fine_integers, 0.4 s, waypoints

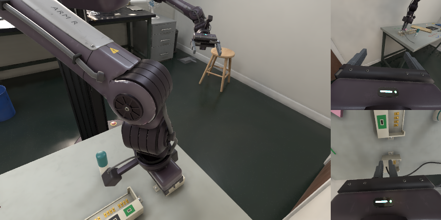R 438 -535 60, 14 17 -98, -77 64 0, 15. L 502 96 161, 23 -95 -23, -97 -24 3, 110. Base. Camera 466 -777 483, -12 77 -63, 98 21 7
43759,-53468,6016,-12416,26612,1365,1480,50198,9642,16128,15839,-12115,12242,11000,0,0,0

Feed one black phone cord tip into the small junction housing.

42235,-55357,10908,-11921,25572,2091,4480,50192,9668,16038,15833,-12113,12255,11000,-19,18,0
